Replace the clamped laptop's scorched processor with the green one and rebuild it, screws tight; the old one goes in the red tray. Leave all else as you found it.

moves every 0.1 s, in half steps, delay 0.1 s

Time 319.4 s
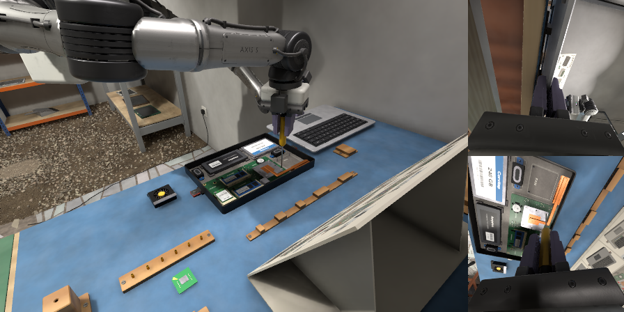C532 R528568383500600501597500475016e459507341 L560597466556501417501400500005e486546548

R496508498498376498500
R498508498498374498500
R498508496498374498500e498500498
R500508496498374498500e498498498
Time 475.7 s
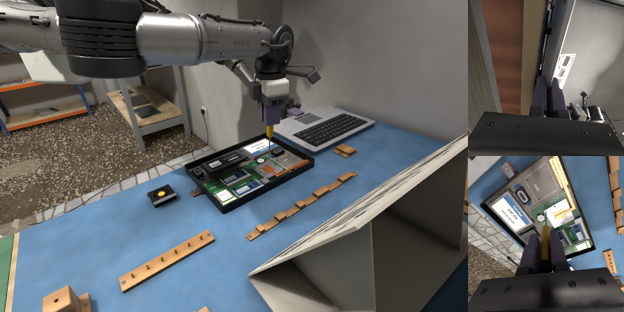C532 R521566392500600500545500411016e459506341 L559597466556501417501400500005e486547548

R500500502500378500500
R500498502500376500500
R498500500500376500500e500498500
R498500500500378500500
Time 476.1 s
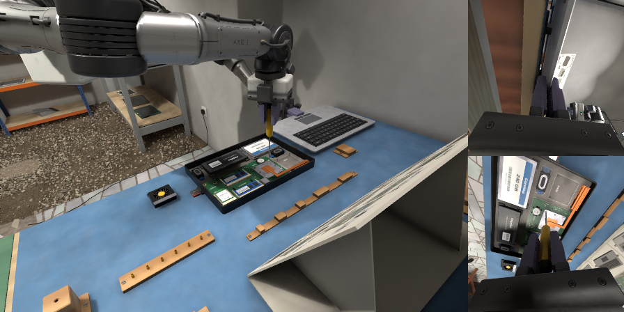C532 R521566393500600500595500468016e459506341 L559597466556501417501400500005e486547548

R498500498500378500500
R498500498498378500500e500500500
R498500500498376500500
R500500500500376500500e500496500
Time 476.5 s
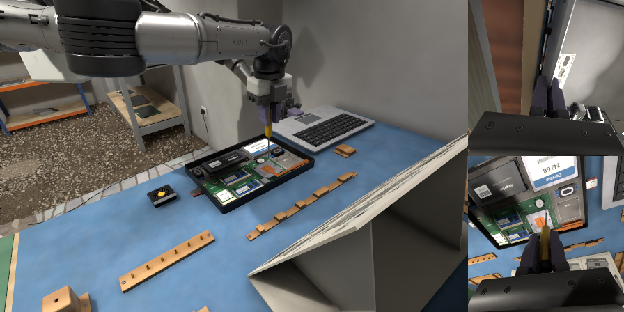C532 R521565393500600499584500554016e459506341 L559597466556501417501400500005e486546547

R500500498500378500500
R500498498500378500500e500496498
R500502498500384500500
R500508500500426500500
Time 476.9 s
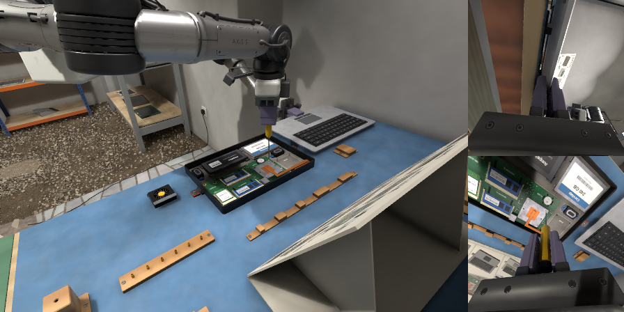C532 R521566393500600500511500599016e459505341 L559597466556500417500400500005e486546548

R500510498500480500500
R500512500500546500500e500502502
R500506502500596500500e500500502
R500506502500618500500
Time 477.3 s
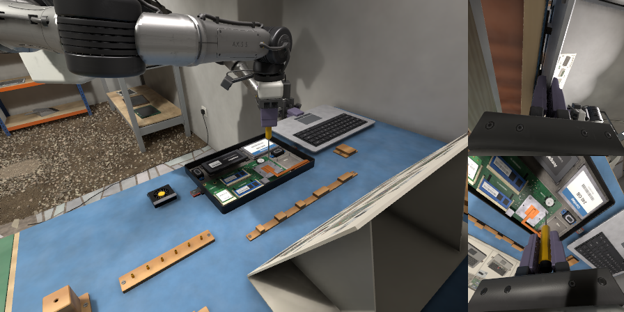C532 R520567392500600500512500599016e459506341 L559596466556501417501400499005e486546548

R502506502500624500500e502504502
R502506502500626500500
R502506500500624498500
R500506500500624498500e500504500
